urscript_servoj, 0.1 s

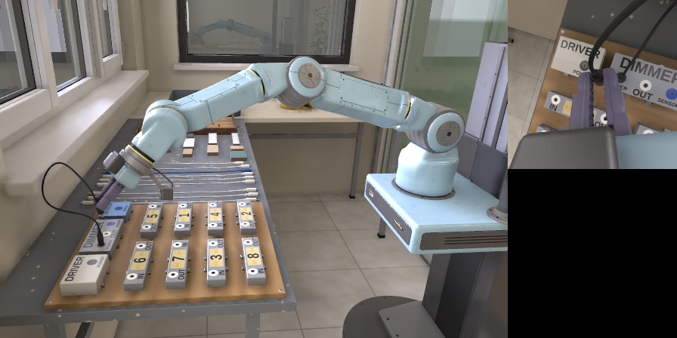R joints -6 67 30 45 -36 32 -9, 857 252 148, 63 33 -70, 46 -89 0, 10. Torso joints 470. Camera 642 968 500, -10 -92 -37, -99 10 2
servoj([-0.1008, 1.1771, 0.5178, 0.7852, -0.6280, 0.5559, -0.1556])
rq_move(219)
set_torso([0.470])

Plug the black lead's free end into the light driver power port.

servoj([-0.1904, 1.2455, 0.4272, 0.7124, -0.6274, 0.4380, 0.0030])
rq_move(255)
